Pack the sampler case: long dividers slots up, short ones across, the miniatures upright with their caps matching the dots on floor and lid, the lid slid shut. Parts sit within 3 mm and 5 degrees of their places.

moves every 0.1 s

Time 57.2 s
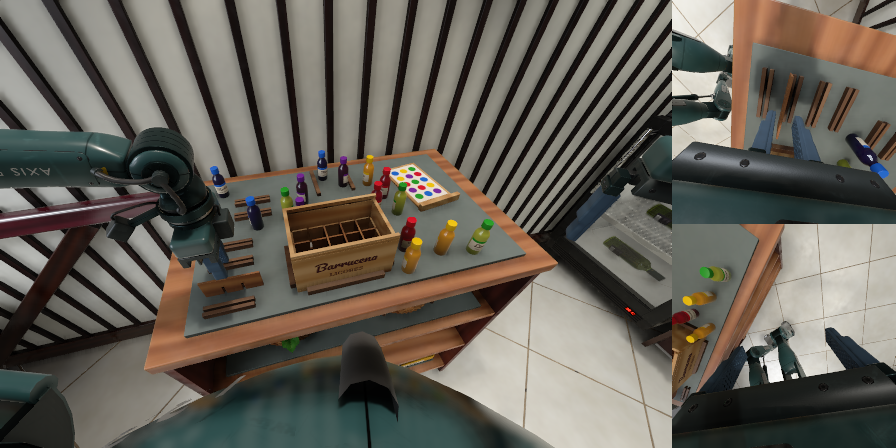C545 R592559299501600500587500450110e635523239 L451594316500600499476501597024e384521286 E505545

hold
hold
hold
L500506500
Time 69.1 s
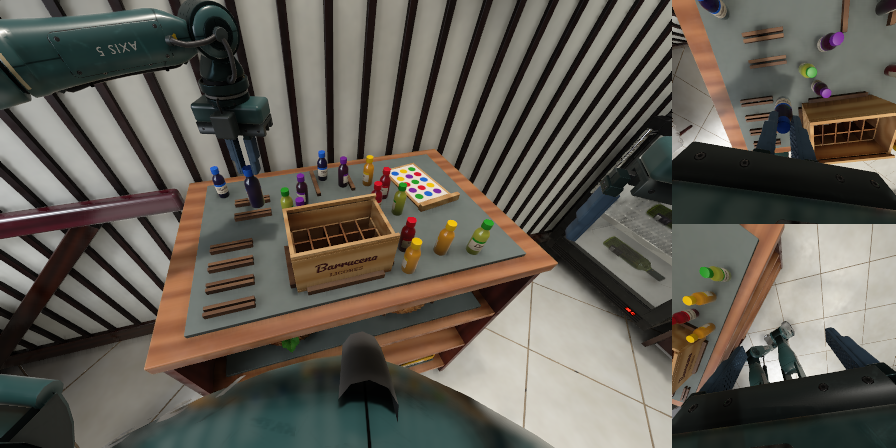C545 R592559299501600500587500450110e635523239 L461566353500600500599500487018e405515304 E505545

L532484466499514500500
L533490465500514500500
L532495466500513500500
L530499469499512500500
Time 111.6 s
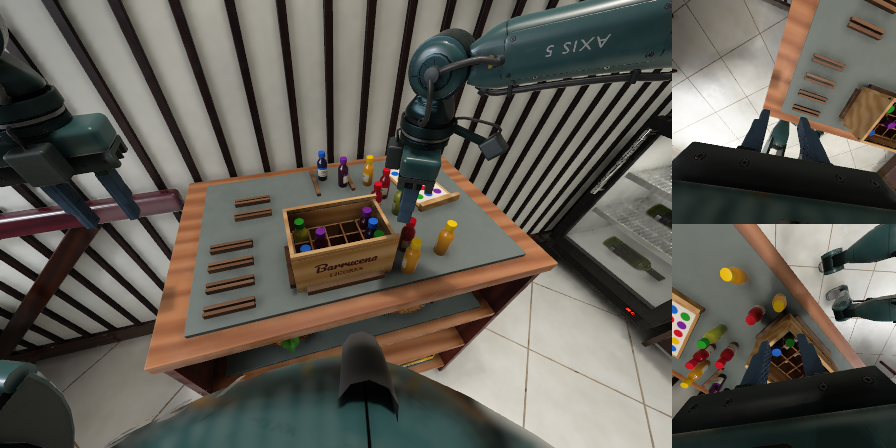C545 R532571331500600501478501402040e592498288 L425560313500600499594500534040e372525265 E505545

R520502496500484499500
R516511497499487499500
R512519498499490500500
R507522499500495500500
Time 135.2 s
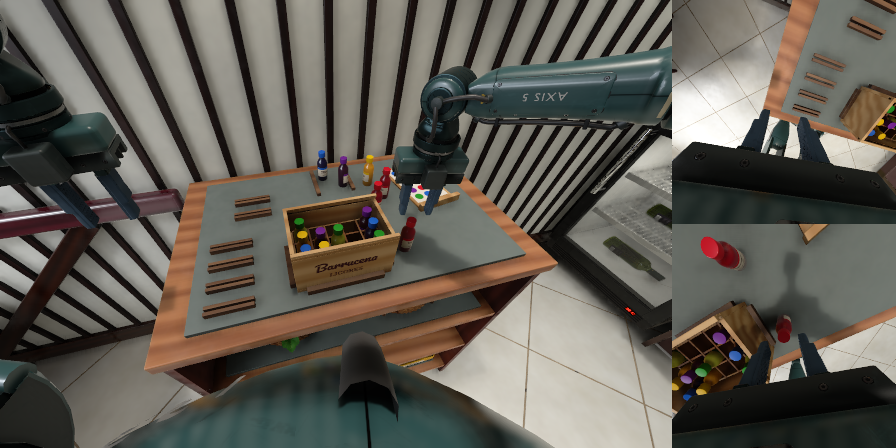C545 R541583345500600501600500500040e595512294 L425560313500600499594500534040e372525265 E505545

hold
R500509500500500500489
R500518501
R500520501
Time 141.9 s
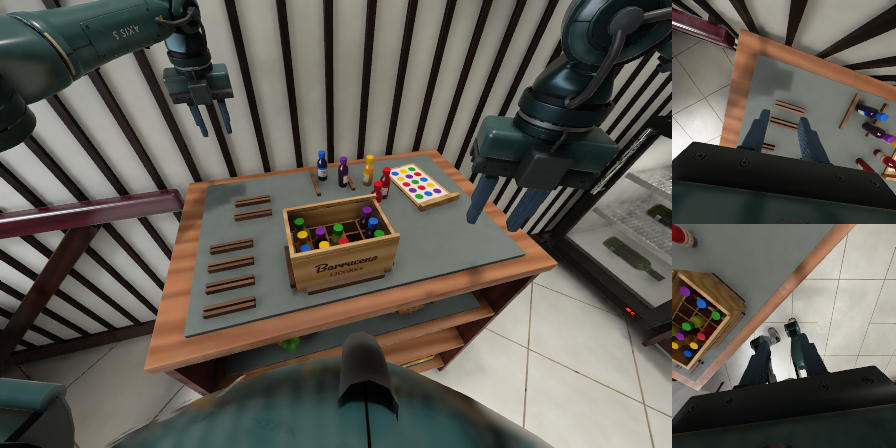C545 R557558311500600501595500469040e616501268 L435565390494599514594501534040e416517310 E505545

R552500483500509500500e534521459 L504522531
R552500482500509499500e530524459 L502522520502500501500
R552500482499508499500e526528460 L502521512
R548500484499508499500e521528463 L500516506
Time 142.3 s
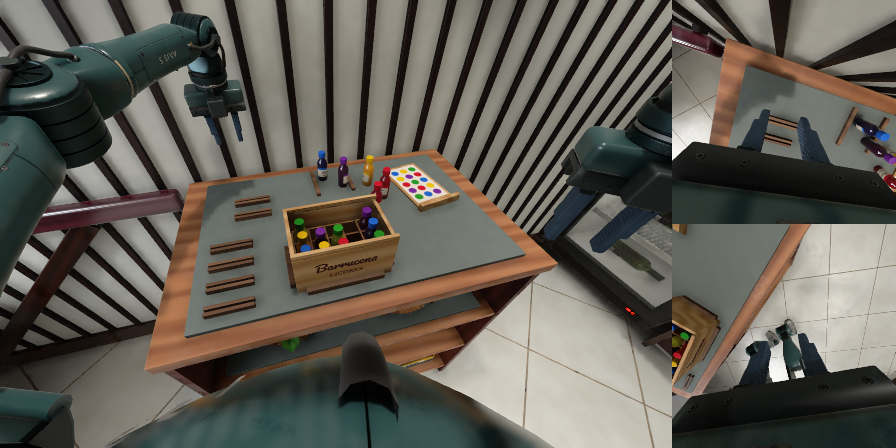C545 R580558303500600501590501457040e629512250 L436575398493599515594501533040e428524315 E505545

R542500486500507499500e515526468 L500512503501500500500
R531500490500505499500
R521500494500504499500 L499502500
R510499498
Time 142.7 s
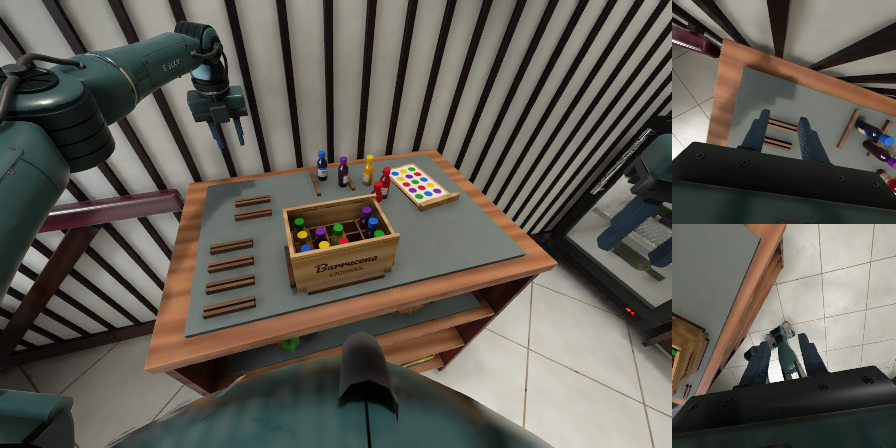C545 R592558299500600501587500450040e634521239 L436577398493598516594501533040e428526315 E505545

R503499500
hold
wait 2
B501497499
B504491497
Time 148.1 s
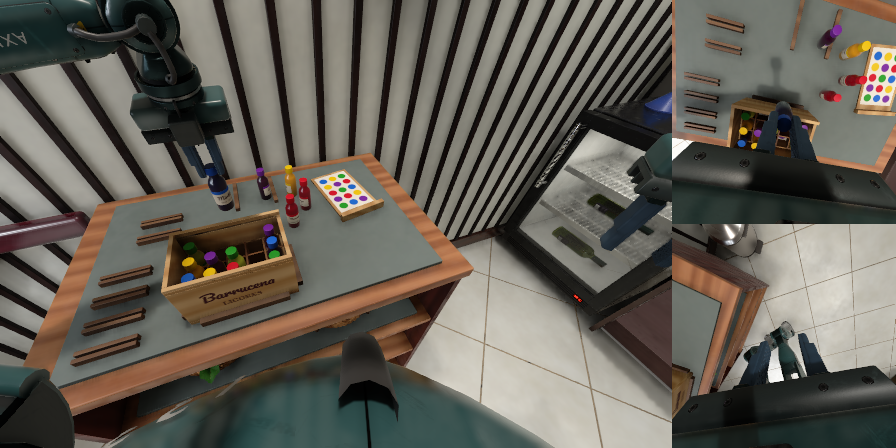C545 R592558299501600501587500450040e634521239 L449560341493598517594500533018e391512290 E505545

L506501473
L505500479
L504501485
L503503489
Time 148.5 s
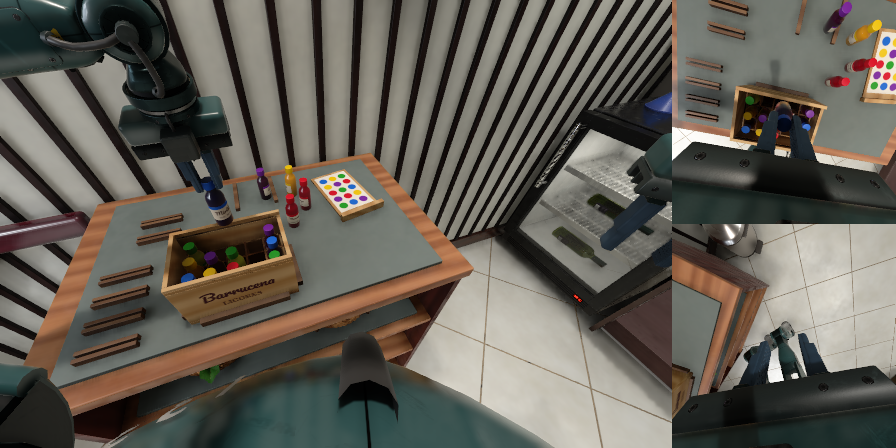C545 R592558299501600501587500450040e634521239 L451560332494598517594500533018e389513288 E505545

L502505494
L501507498
L500506500
hold
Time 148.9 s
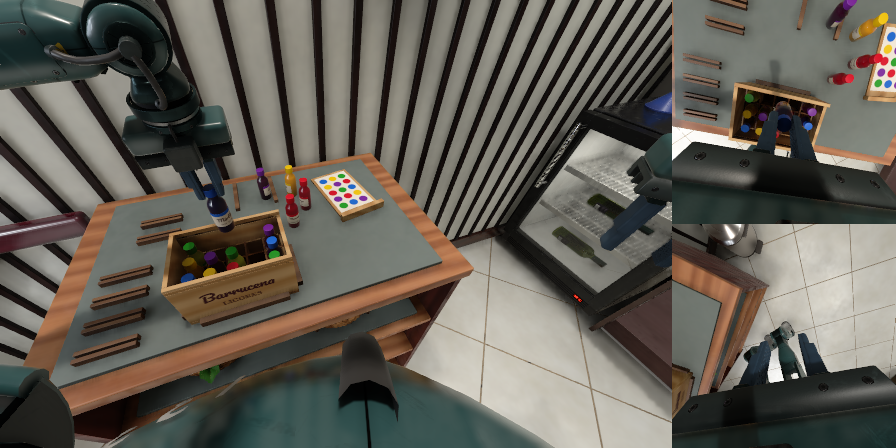C545 R592558299501600501587500450040e634521239 L451563331494598516594500534018e388514288 E505545

hold
hold
L499509501
L499520501499499501500e500503502
L499530500
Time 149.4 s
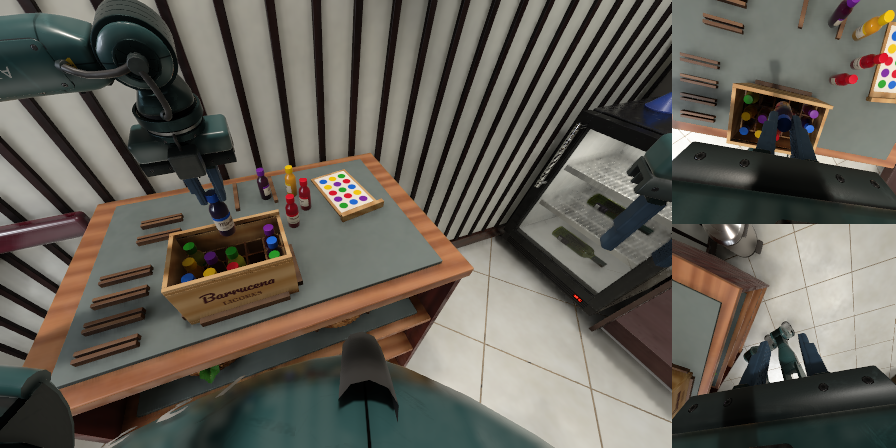C545 R592558299501600501587500450040e634521239 L451566331494598516594501534018e388515288 E505545

L500534500
L499530500
L499525500
L500525500
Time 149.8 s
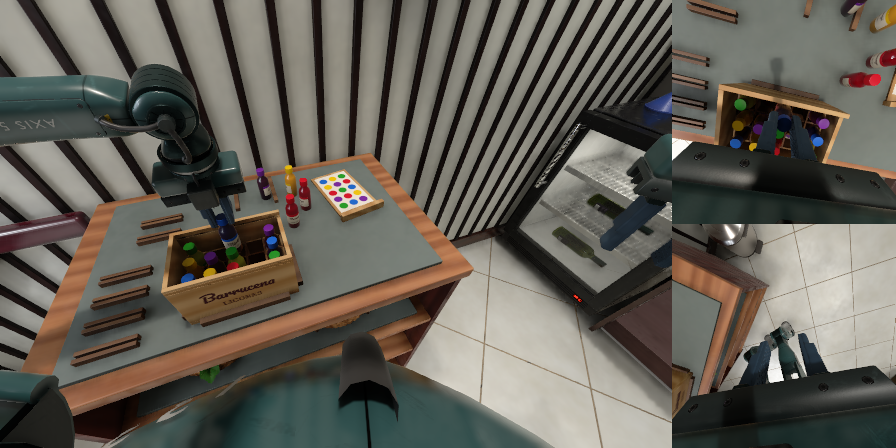C545 R592558299501600501587500450040e634521239 L451580331493599515594502534018e388519290 E505545

L501528500
L500525500
L500518500e501503502
L500510500
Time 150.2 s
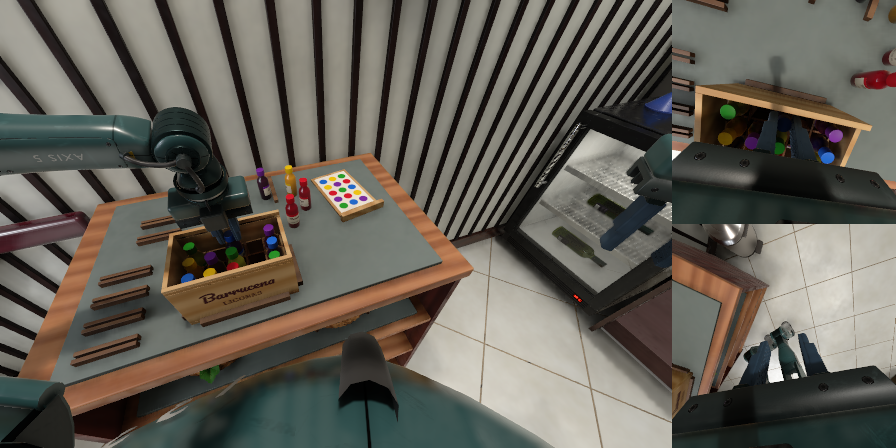C545 R592558299501600501587500450040e634521239 L451591331493599515594501534018e388523291 E505545

L500504500500500500510
L500501500500500500506
hold
L500500500
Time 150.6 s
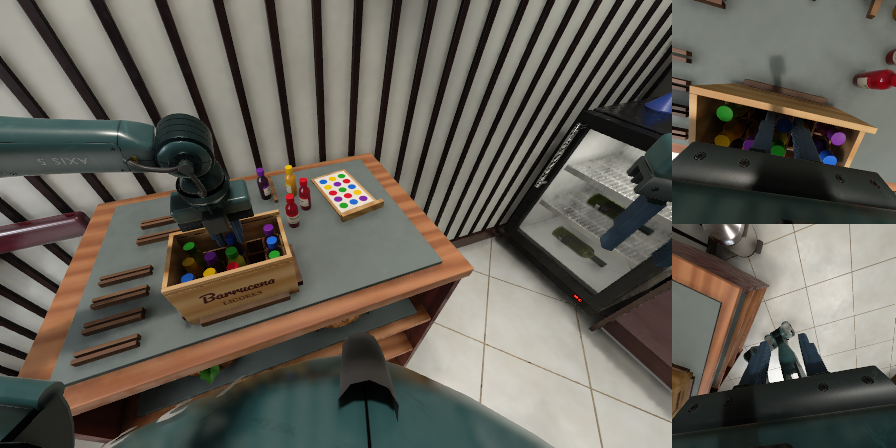C545 R592558299501600501587500450040e634521239 L451592331493599515594501534024e388523291 E505545

hold
hold
L500490500
L500477500
L500464501
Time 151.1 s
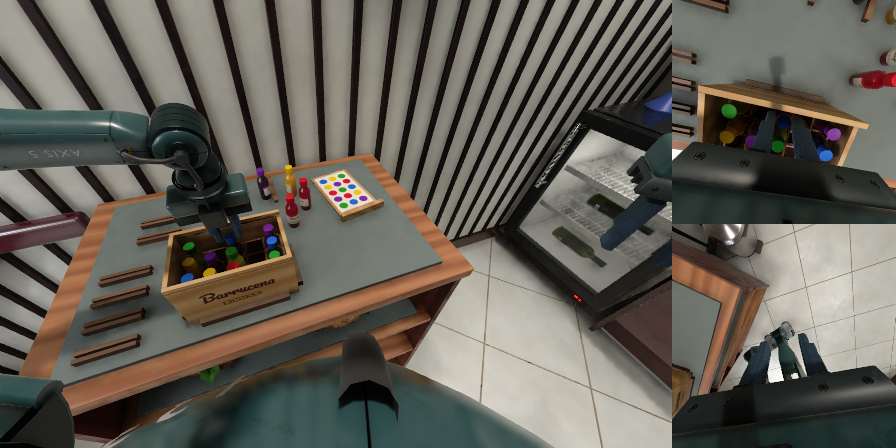C545 R592558299501600501587500450040e634521239 L451587331493599515594501534024e388521291 E505545

L500458505
L501466519
L502480535500500500516
L501492546e519494517
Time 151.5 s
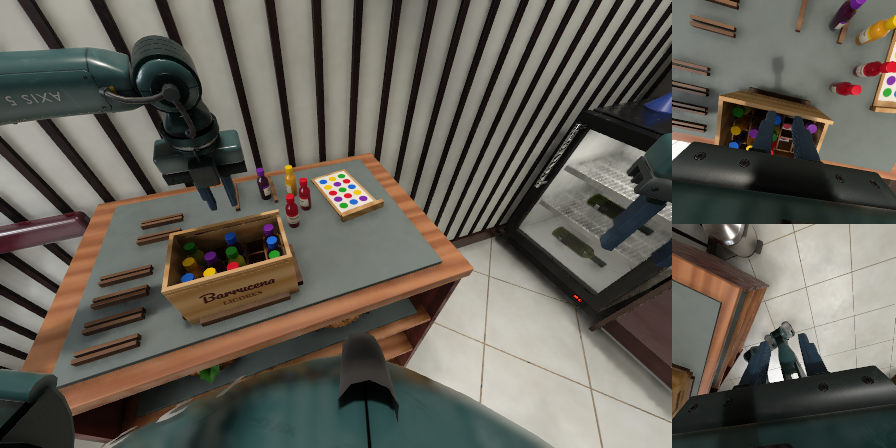C545 R592558299501600501587500450040e634521239 L451573340493599515594501534028e391517292 E505545

L501498550e522495519
L501500551
L501501551
L501502552501501500500
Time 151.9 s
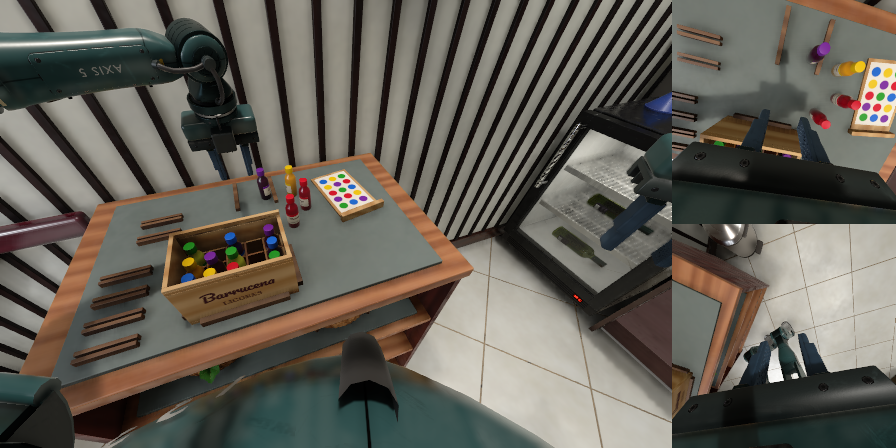C545 R592558299501600501587500450040e634521239 L451572361493599515594502534040e401516301 E505545

L502504551
L501506548
L501509543
L501513536
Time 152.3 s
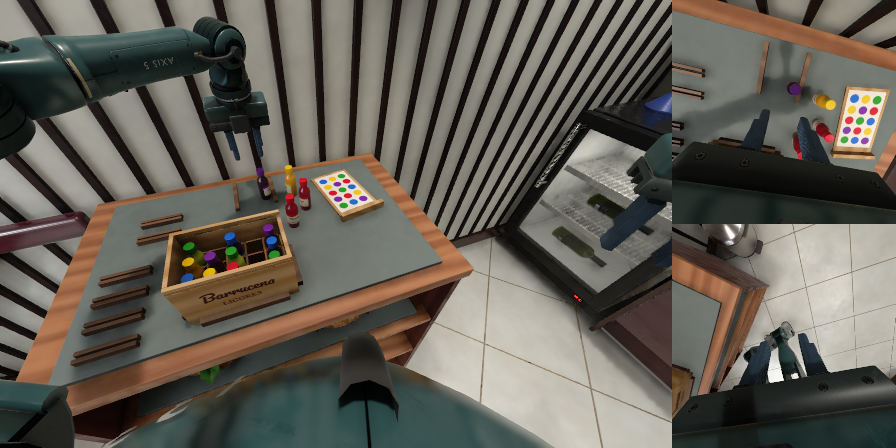C545 R592558299501600501587500450040e634521239 L452575382493599515594501534040e416520310 E505545

L501516528501500500500
L500518519
L500518510
L499515504501500500500
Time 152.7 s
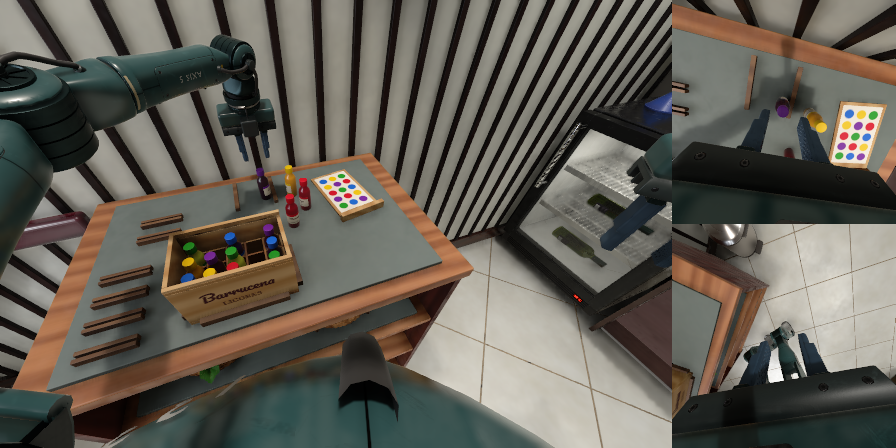C545 R592558299501600501587500450040e634521239 L452581390493599515594501534040e424525314 E505545

L500510501
L500506500
hold
hold
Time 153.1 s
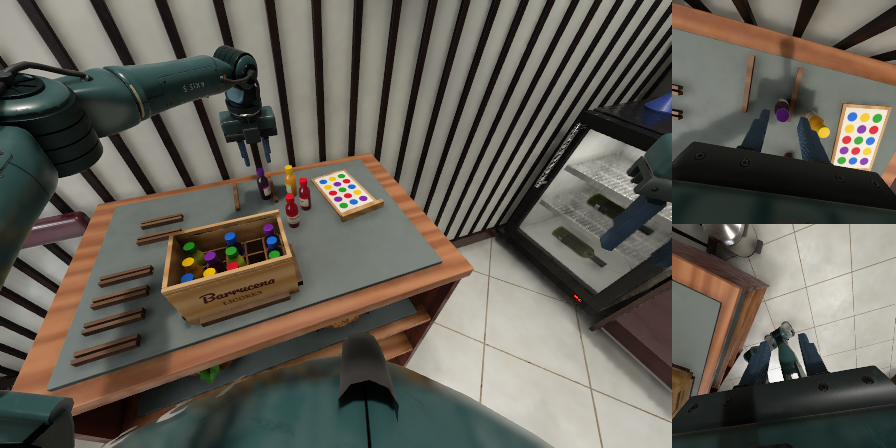C545 R592558299501600501587500450040e634521239 L452585391493598516594501534040e424527314 E505545

hold
L499509500500500500489
L499518500
L499521500
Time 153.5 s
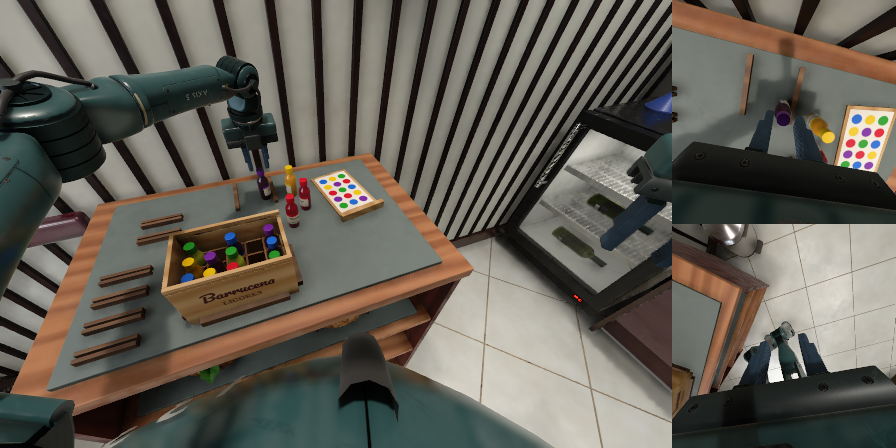C545 R592558299501600501587500450040e634521239 L452590391493598516594501534029e424529315 E505545

L500517500
L500509500
L500503500
hold
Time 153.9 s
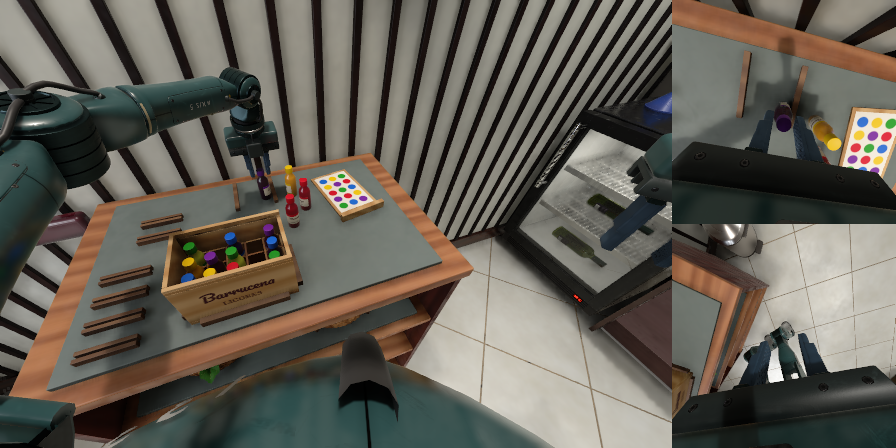C545 R592558299501600501587500450040e634521239 L452593391493598516594501534029e424531315 E505545

L500500500500500500471
hold
hold
hold
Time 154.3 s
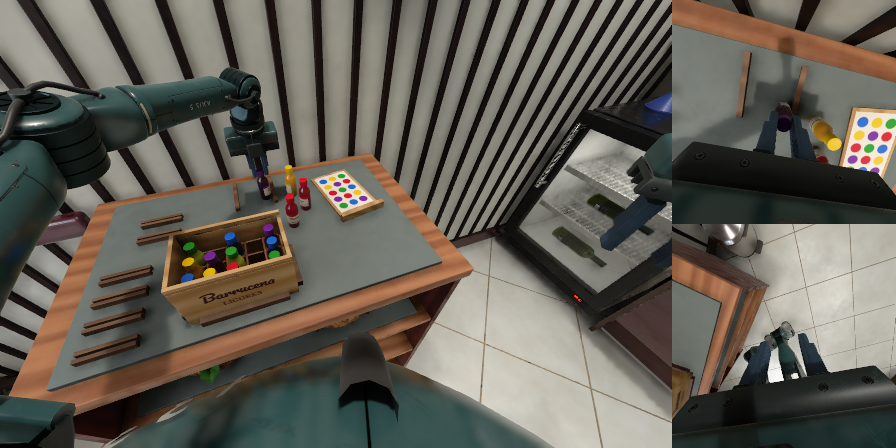C545 R592558299501600501587500450040e634521239 L452593391493598516594501534018e424531315 E505545

L500498500
L500488500
L500475498
L502461491
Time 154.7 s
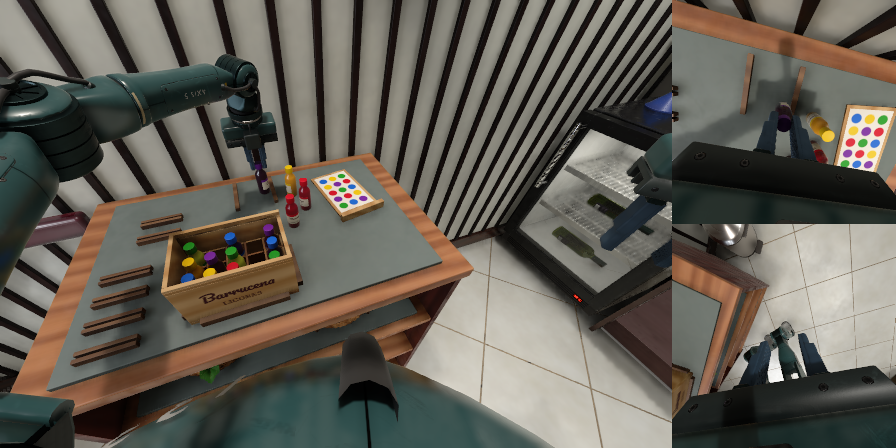C545 R592558299501600501587500450040e634521239 L452586390493598516594501534018e423528314 E505545

L503453483e487471491
L505454472
L507461463
L509471455
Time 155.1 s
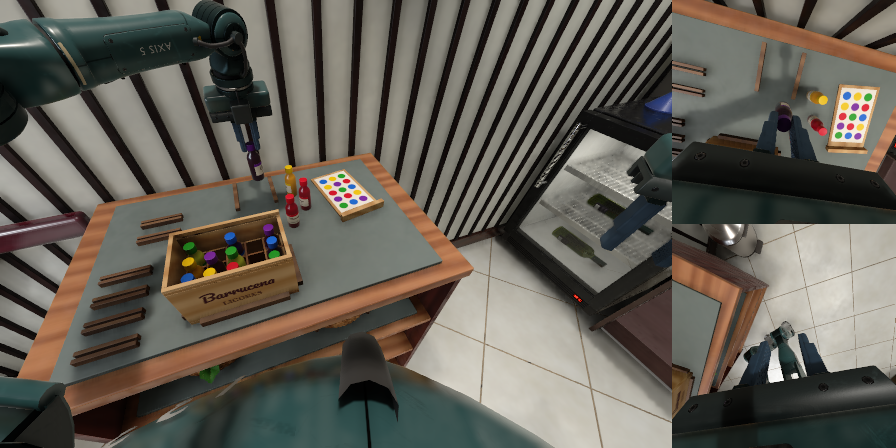C545 R592558299501600501587500450040e634521239 L455567377493598517594501534018e415516309 E505545

L509479450
L510486447
L510491446
L510496445e481492484
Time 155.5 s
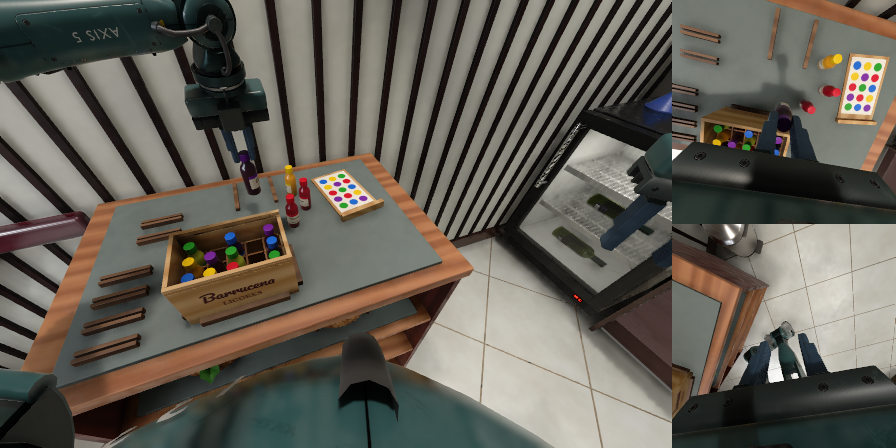C545 R592558299501600501587500450040e634521239 L459562354493598517594501534018e403512301 E505545

L511499445e484493485
L511500447e487495487
L510501450e490496490
L509501455e493496492
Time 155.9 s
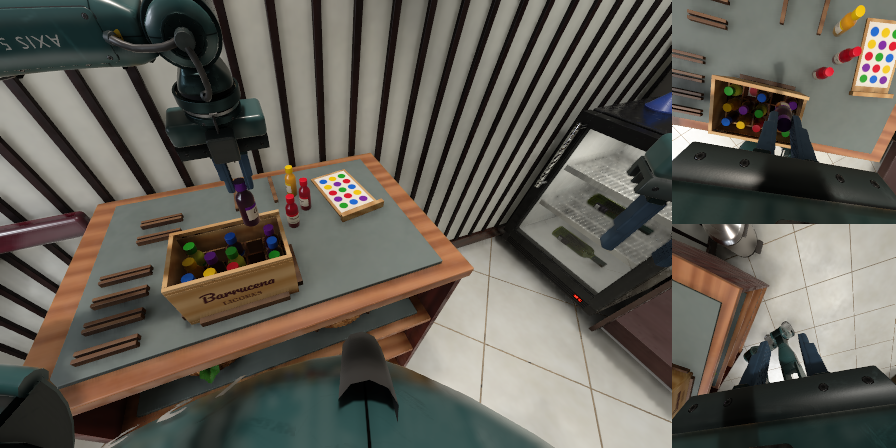C545 R592558299501600501587500450040e634521239 L463562331493598517594501534018e397509295 E505545

L508500461e495496494
L506500469e497497496
L505501476e499496497
L504503484
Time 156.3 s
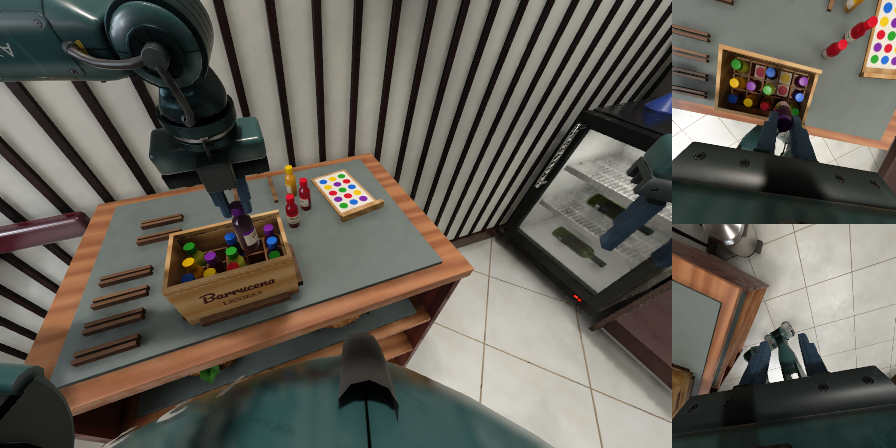C545 R592558299501600501587500450040e634521239 L465562319494598516594501534018e396507293 E505545

L502503491
L501502496
hold
hold
hold
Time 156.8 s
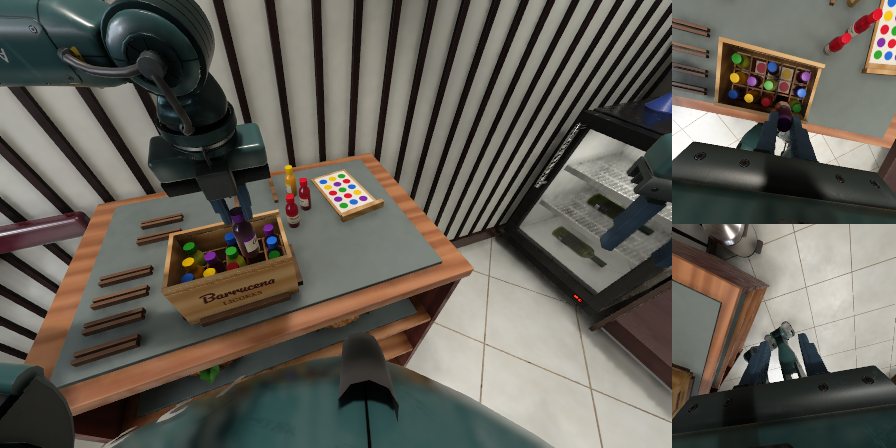C545 R592558299501600501587500450040e634521239 L466562317494598516594501534018e396507293 E505545

L500510500
L499521500499501500500
L499530501
L499534501
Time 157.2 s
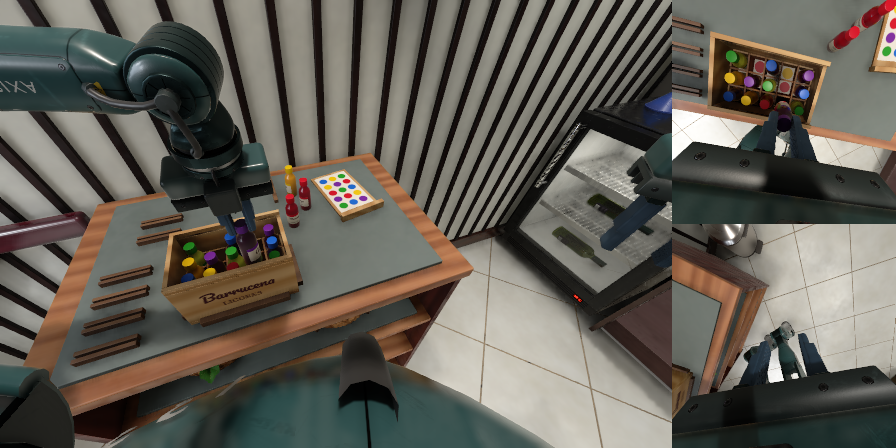C545 R592558299501600501587500450040e634521239 L466570317494599515594501533018e396511294 E505545

L500531500
L500525500
L500525500e501507504
L500528500
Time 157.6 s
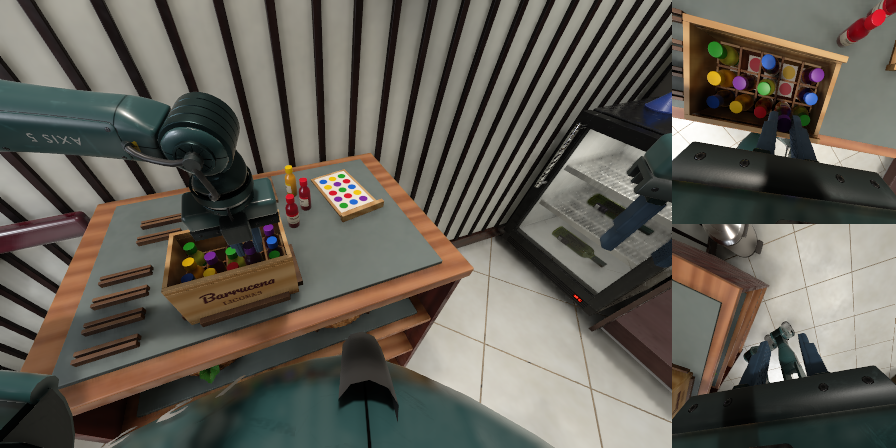C545 R592558299501600501587500450040e634521239 L465581317494599515594501533018e396516297 E505545

L500524500
L500518500
L500510500
L500504500500500500510
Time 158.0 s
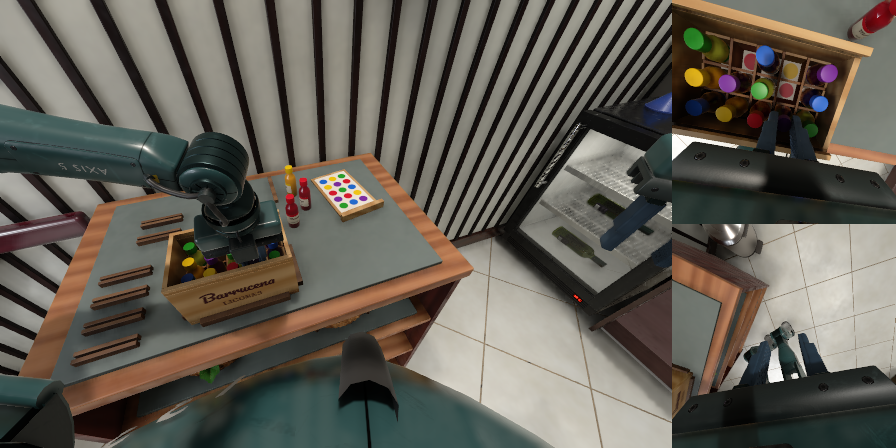C545 R592558299501600501587500450040e634521239 L465591317494599515594501533018e397519299 E505545

L500502500500500500506
hold
hold
hold
hold
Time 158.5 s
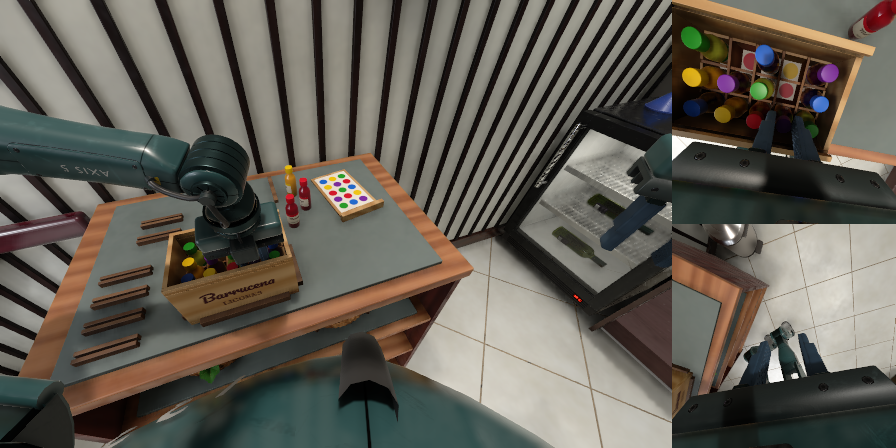C545 R592558299501600501587500450040e634521239 L466592317494599515594501533024e397520299 E505545

L500489500
L500479502
L503473512499500500500
L505474524497500499500
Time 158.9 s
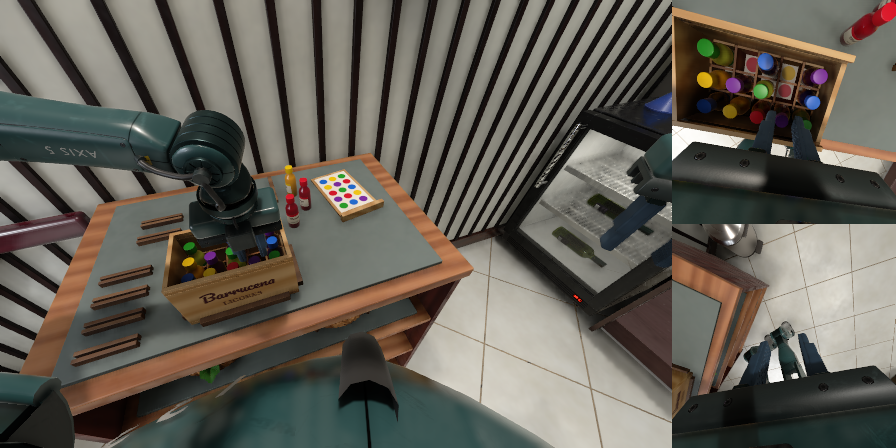C545 R592558299501600501587500450040e634521239 L466586318494599515594501533024e397517298 E505545

L508483537496500498500
L509493545496500498516e518498513
L510499548496500499500
L510500548496500499500
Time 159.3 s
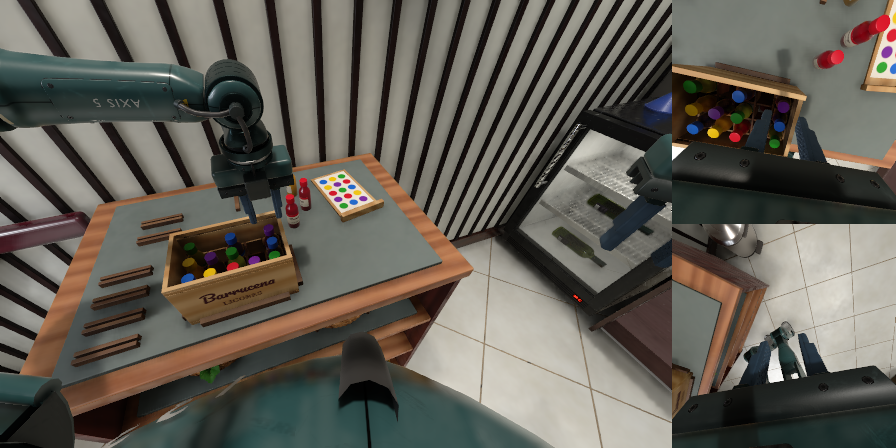C545 R592558299501600501587500450040e634521239 L470580338496600508594501533039e404516303 E505545

L510501545496499498500
L509502541496499498500
L508502536497500498500
L506504531498500499500
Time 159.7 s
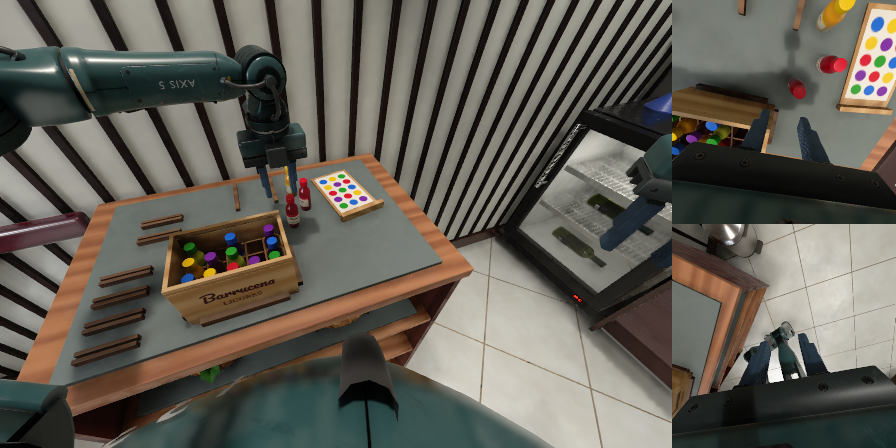C545 R592558299501600501587500450040e634521239 L474580356499600502594501533040e415519310 E505545

L505507523499500499500
L504509516499500499500
L501509509
L500509503
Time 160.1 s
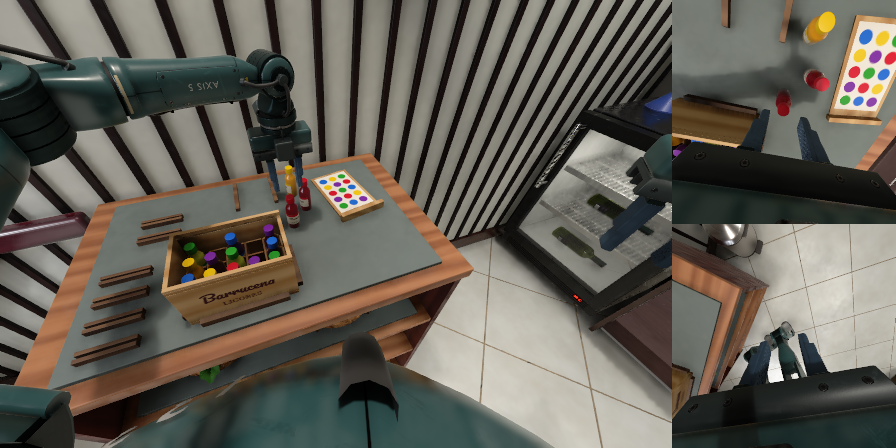C545 R592558299501600501587500450040e634521239 L475584363500600499594500533040e421522313 E505545

L500506500
hold
hold
L499509499500500500489
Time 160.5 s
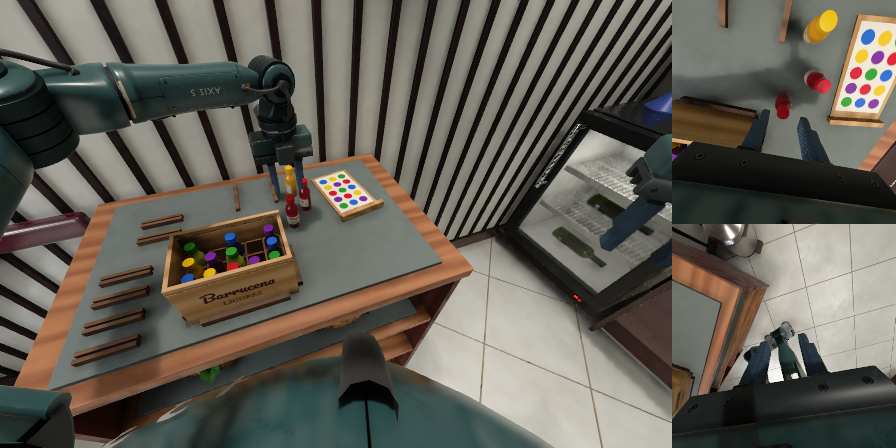C545 R592558299501600501587500450040e634521239 L475585363500600500594500534040e421523313 E505545

L499518499
L499520500
L500517500e501505501
L500510500e502501501
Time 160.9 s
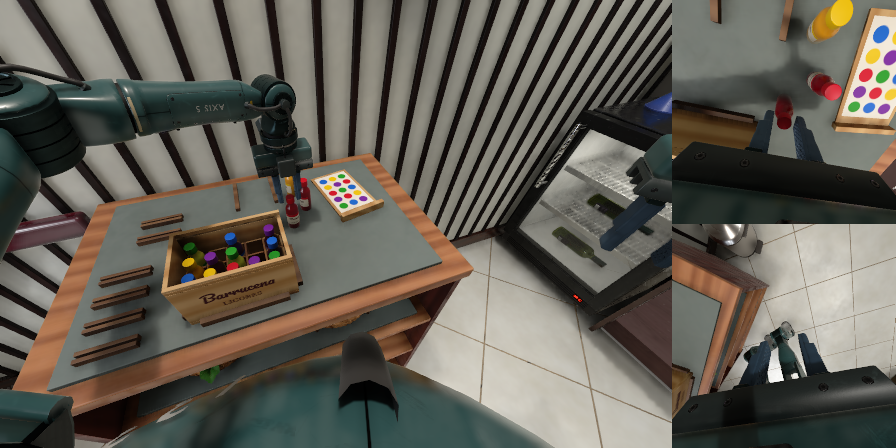C545 R592558299501600501587500450040e634521239 L475593363500600500594500534029e420526313 E505545

hold
hold
L500499500500500500471
hold
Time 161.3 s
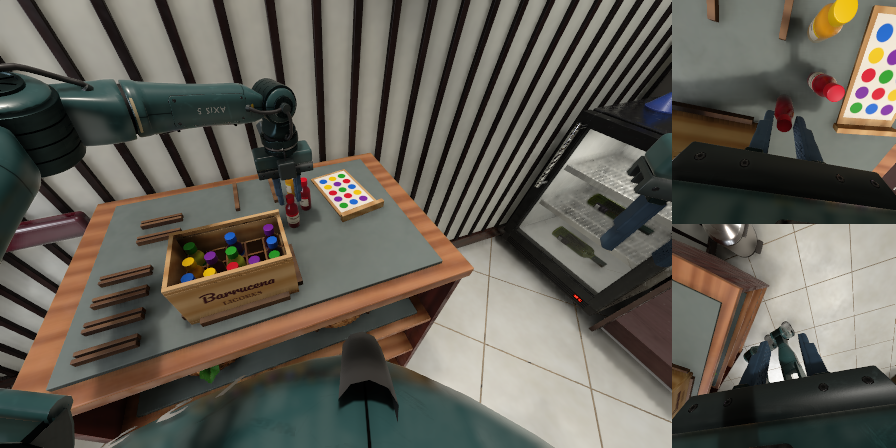C545 R592558299501600501587500450040e634521239 L475593363500600499594500533025e421526313 E505545

hold
hold
L500498500
L500489500
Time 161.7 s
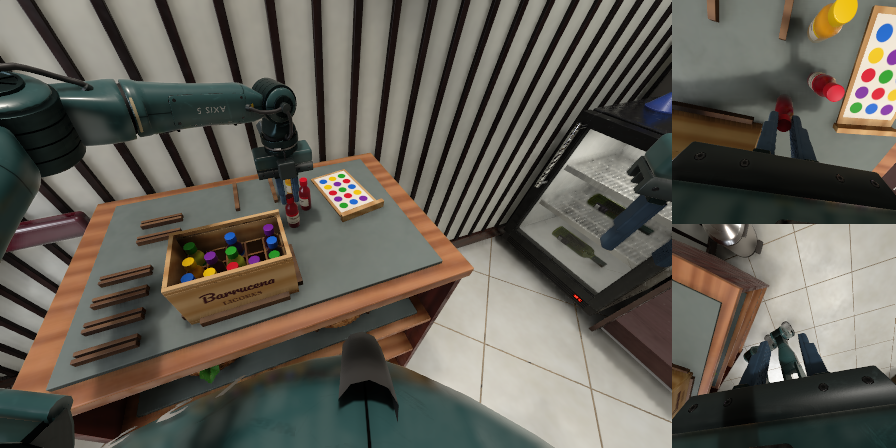C545 R592558299501600501587500450040e634521239 L475593363500600499594500533018e421526313 E505545

L500477499
L499463496
L498453492
L496450486
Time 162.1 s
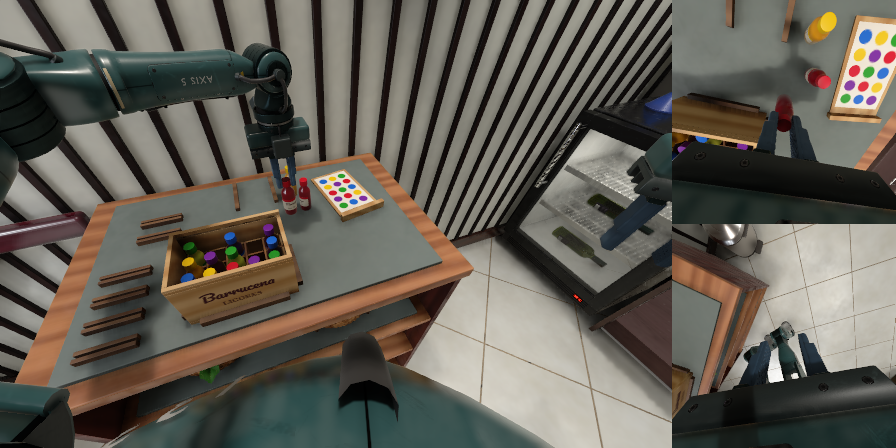C545 R592558299501600501587500450040e634521239 L474578361500600500594500534018e419519311 E505545

L493454478
L489462469
L487471461e474483481
L486482457e472488480
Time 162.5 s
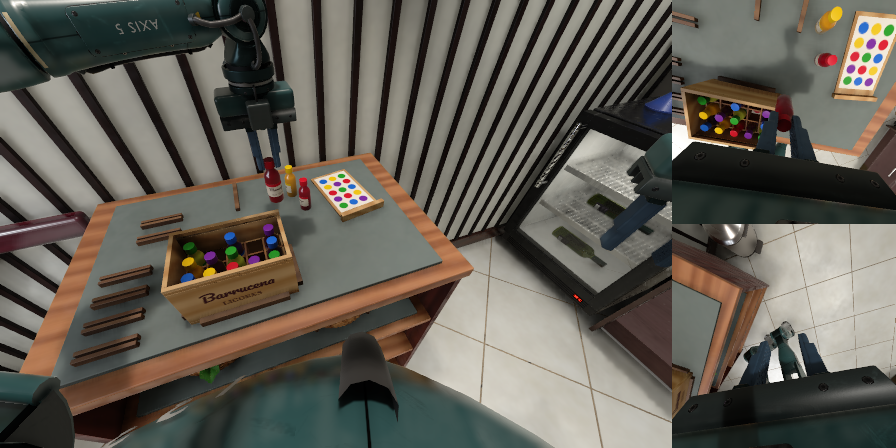C545 R592558299501600501587500450040e634521239 L470561349500600500594500534018e410511305 E505545

L486491457e472494480
L487498461
L489502466
L492505473
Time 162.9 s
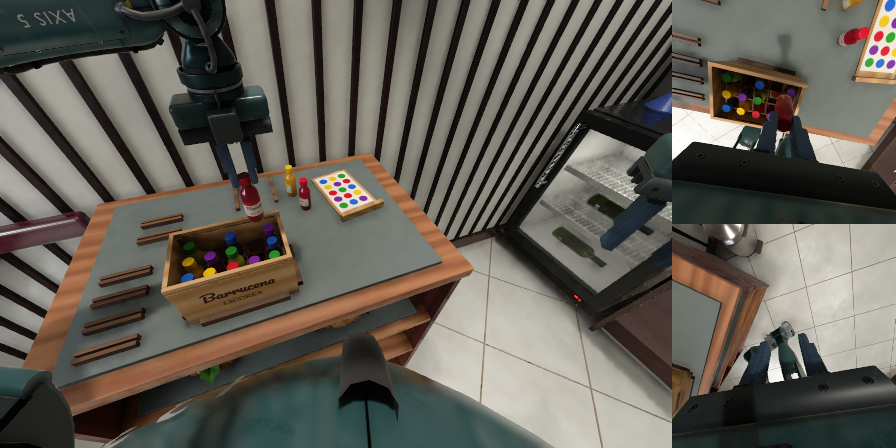C545 R592558299501600501587500450040e634521239 L465559333500600500594500534018e399510297 E505545

L494507479
L496508488
L498508495
L500506499
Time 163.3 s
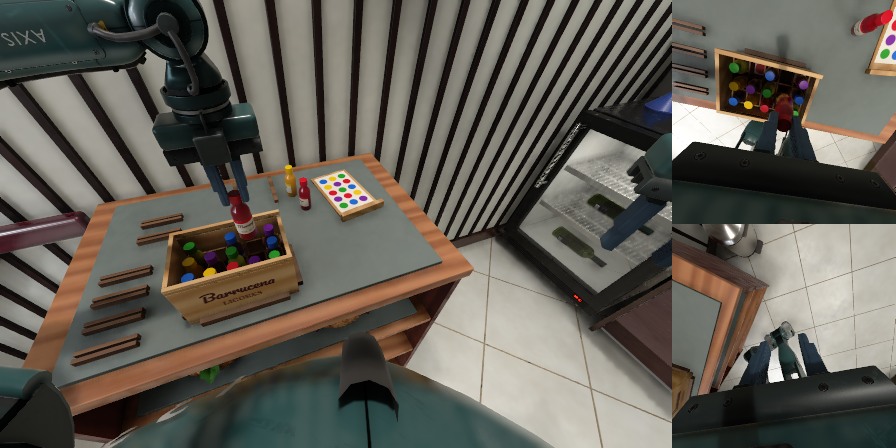C545 R592558299501600501587500450040e634521239 L463562326500600500594500534018e395512294 E505545

hold
hold
hold
L499509500
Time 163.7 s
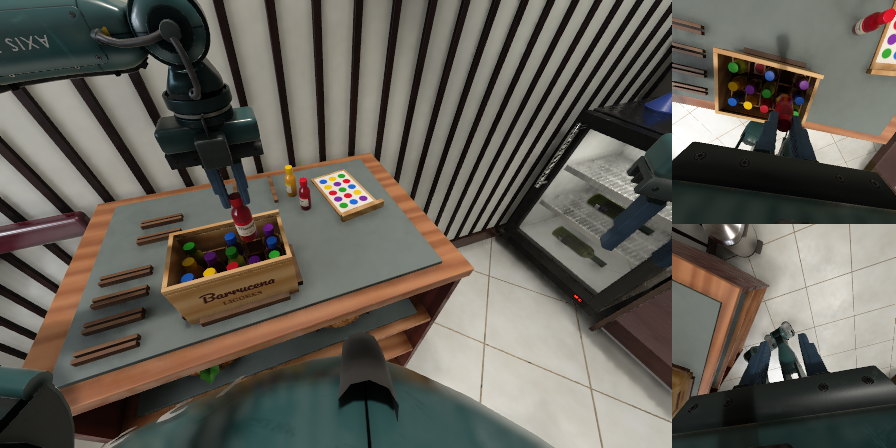C545 R592558299501600501587500450040e634521239 L463563326500600500594500534018e395512294 E505545

L499520500500499500500
L499530500e498509502
L500534500e499510503
L500530500
